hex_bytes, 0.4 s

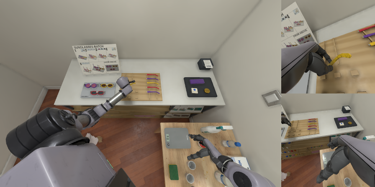R 268 583 -41, -57 82 -4, 44 34 83, 96, tips 15 -12 123, 26 105 124, 5 106 125, -16 106 122, -40 102 103. L -115 809 463, 18 98 -7, 28 -12 -95, 1, tips 15 -35 124, 21 -57 125, 5 -45 63, -12 -43 56, -28 -40 51. Base. Head 46 65. Camera 1727, 0 91 42, 100 0 0

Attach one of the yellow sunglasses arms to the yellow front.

800800800800800800000800800800800800800800800800800800800800800800800800800800800800FF580080080080080080080080080080080080080080080057F915A69800800
